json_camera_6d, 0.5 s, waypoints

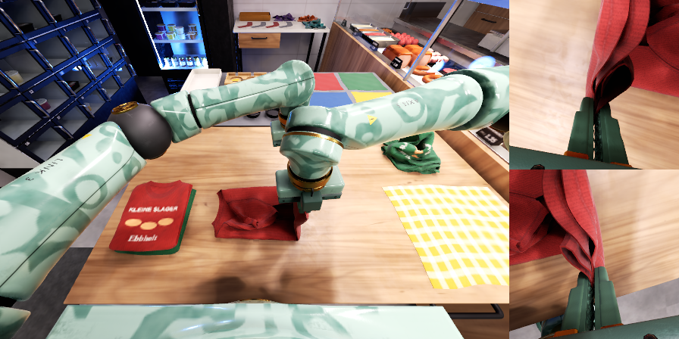R 114 86 388, 18 61 77, 98 -11 -14, 4. L 115 -35 491, 18 62 76, -98 12 14, 4. Base. Head 0 52. Camera 1351, 0 -62 -78
{"right": {"position": [0.114, 0.086, 0.388], "rotation": [0.003, -0.785, 0.620, 0.984, -0.107, -0.140], "gripper": 0.004}, "left": {"position": [0.115, -0.035, 0.491], "rotation": [0.007, 0.772, -0.636, -0.983, 0.121, 0.136], "gripper": 0.004}, "base": [0.000, 0.000, 0.000], "head": [0.002, 0.901]}

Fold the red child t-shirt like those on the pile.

{"right": {"position": [0.127, 0.086, 0.387], "rotation": [0.004, -0.785, 0.620, 0.984, -0.108, -0.143], "gripper": 0.000}, "left": {"position": [0.128, -0.035, 0.491], "rotation": [0.008, 0.772, -0.635, -0.983, 0.123, 0.138], "gripper": 0.001}, "base": [0.000, 0.014, 0.000], "head": [0.005, 0.901]}
